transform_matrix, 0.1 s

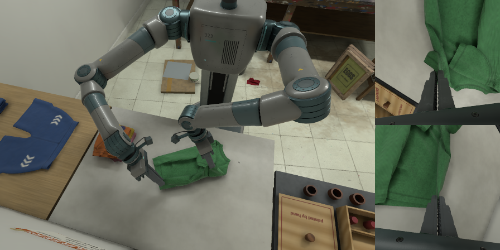R 696 -125 55, 15 54 -83, 78 45 44, 3. L 581 63 90, 21 39 -90, -79 -48 -39, 4. Base. Camera 882 56 875, -50 -15 -85, -25 97 -2
right matrix: -0.611 0.776 0.154 0.696 0.711 0.454 0.537 -0.125 0.347 0.437 -0.830 0.055; gripper: 0.003
left matrix: 0.578 -0.789 0.209 0.581 -0.790 -0.476 0.386 0.063 -0.205 -0.388 -0.899 0.090; gripper: 0.004
base: 0.000 0.000 0.000

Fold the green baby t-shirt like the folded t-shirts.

right matrix: -0.639 0.744 0.198 0.684 0.681 0.427 0.595 -0.132 0.358 0.515 -0.779 0.051; gripper: 0.005
left matrix: 0.693 -0.673 0.258 0.559 -0.703 -0.550 0.452 0.049 -0.162 -0.494 -0.854 0.083; gripper: 0.006
